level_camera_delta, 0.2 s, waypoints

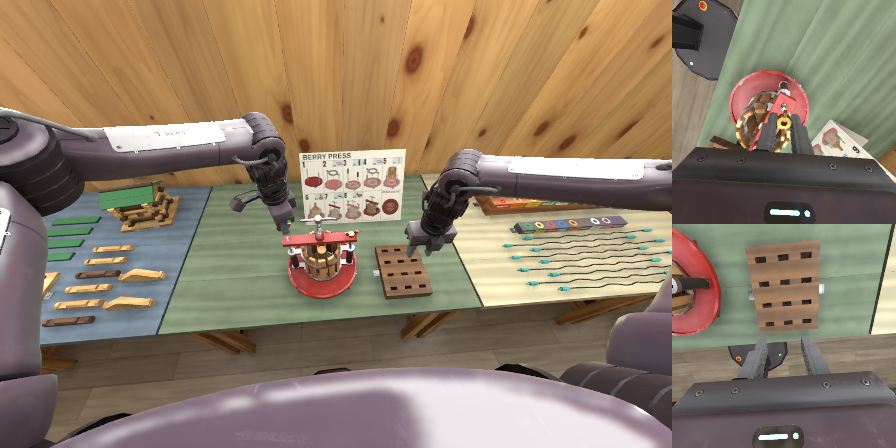R 238 557 334, 0 100 0, 100 1 8, 44. L -150 509 387, 0 100 0, -48 0 88, 17. Base. Camera 778, 0 79 62, 100 0 0

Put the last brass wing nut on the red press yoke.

R499500501500500500500 L502519503500500499484 B500500500
